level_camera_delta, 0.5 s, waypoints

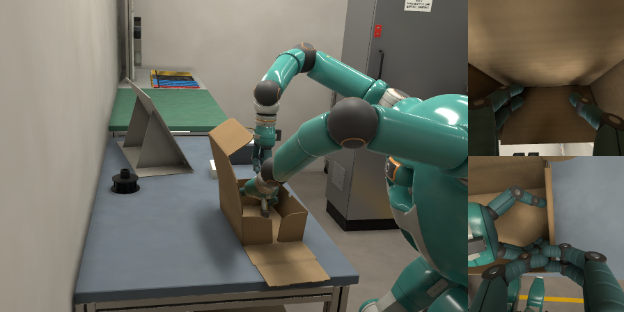R 104 467 1272, 0 100 -5, -24 5 97, 0, tips 0 -6 128, 12 3 130, -12 4 129. L 74 537 1249, -19 65 73, -98 -8 -19, 71, tips 0 45 145, 12 -43 146, -12 -44 147. Base. Camera 566, 1 31 95, 100 -5 0

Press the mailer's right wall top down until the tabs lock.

R498504502516500504501t500501500i500500500m500500500 L499510501498499502500t500500500i500498501m500501500 B500500500
